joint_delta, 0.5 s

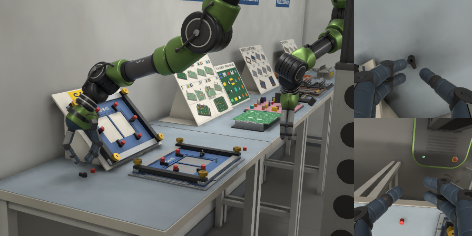R joints -65 -44 113 -22 -102 -33, 123 -227 82, 0 0 -100, -17 98 0, 30, tips 0 -24 146, 12 23 147, -12 23 147. L joints -3 18 53 -41 -57 -101, 586 257 51, 0 0 -100, 54 84 0, 18, tips 0 18 145, 12 -17 147, -12 -17 147. Torso joints 825. Base. Camera -227 1308 468, 43 -88 -22, -89 -45 3

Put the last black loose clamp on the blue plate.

R500500500500500500499t500500500i500500500m500500500 L500531395461549575502t500501500i500499500m500499500 B500500500
